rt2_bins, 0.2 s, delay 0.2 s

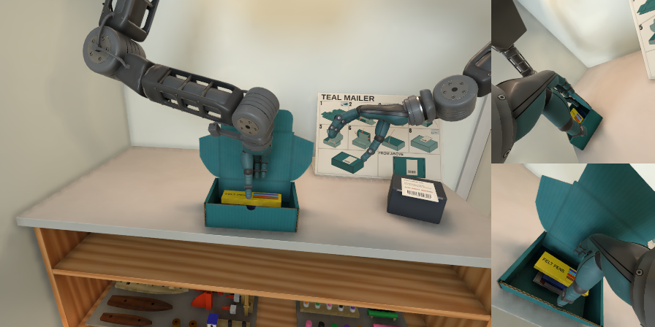R 115 -54 91, 1 0 -100, -100 -2 -1, 96, tips 15 -9 124, 21 103 125, 4 103 125, -13 103 122. L 56 180 188, -1 -50 -87, 43 78 -45, 77, tips 15 -1 125, 21 -93 126, 4 -93 126, -13 -93 121. Base. Camera 738 14 387, -92 -12 -36, -14 99 2

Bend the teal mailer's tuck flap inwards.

0 136 121 129 128 127 64 2 128 128 128 128 128 128 128 128 128 128 128 128 120 116 132 113 123 114 50 128 128 128 128 128 128 128 128 128 128 128 128 128 128 128
